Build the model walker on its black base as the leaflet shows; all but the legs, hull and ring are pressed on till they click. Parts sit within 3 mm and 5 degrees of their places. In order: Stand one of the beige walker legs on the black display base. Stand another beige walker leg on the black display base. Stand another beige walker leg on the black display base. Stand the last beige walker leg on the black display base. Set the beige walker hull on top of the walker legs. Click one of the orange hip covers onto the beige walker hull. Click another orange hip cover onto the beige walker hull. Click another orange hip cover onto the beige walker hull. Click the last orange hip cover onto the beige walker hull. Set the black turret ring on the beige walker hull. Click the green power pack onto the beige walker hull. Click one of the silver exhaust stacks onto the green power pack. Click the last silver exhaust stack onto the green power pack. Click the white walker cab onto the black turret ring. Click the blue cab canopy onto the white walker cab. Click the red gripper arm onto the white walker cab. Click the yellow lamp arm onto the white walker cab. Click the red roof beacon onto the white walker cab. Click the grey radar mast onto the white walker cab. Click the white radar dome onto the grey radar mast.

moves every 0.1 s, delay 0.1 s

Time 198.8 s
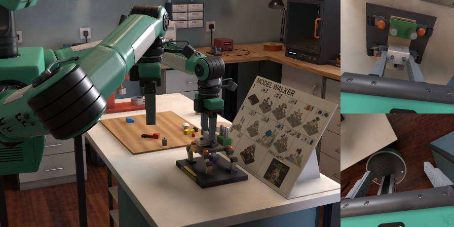C517 R487582520500600500507500400110e456550436 L529626609500600500538500407041e468565680

hold
L499499500500500500510
L499499500500500500509
hold
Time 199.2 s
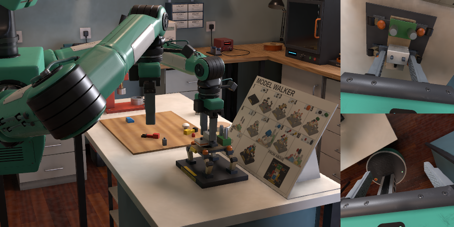C517 R487582520500600500507500400110e456550436 L529626609500600500538500407050e468565679

hold
L498497501
L498487501
L497478504
L492473514
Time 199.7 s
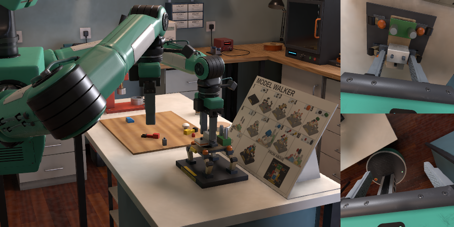C517 R487582520500600500507500400110e456550436 L529623609500600500538500407050e468563680

L485474527
L478480538
L474487546
L473492549e470497541
